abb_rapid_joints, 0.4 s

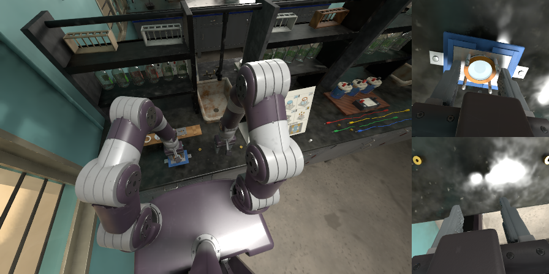R joints 0 12 29 126 1 13 -1, 323 -190 114, 1 0 -100, 0 -100 0, 58. L joints -21 30 36 99 1 15 20, 379 64 33, -1 0 -100, -1 -100 0, 58. Torso joints 795. Base. Camera 10 -18 777, 52 -13 -84, -24 -97 0
T_ROB_R: MoveAbsJ [0.3,11.6,28.9,125.7,0.7,13.3,-1.0], vmax, fine, tool0;
T_ROB_R: g_MoveTo 57.7;
T_ROB_L: MoveAbsJ [-21.2,30.2,35.6,99.1,0.7,15.5,20.2], vmax, fine, tool0;
T_ROB_L: g_MoveTo 58.1;
Set_torso [795.4];
Set_base [0.0,0.0,0.0];

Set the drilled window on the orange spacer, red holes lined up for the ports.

T_ROB_R: MoveAbsJ [0.3,11.7,28.8,125.6,0.7,13.4,-1.0], vmax, fine, tool0;
T_ROB_L: MoveAbsJ [-17.2,27.0,31.3,98.2,0.4,23.8,13.1], vmax, fine, tool0;
T_ROB_L: g_MoveTo 66.1;
Set_base [0.1,0.0,0.0];
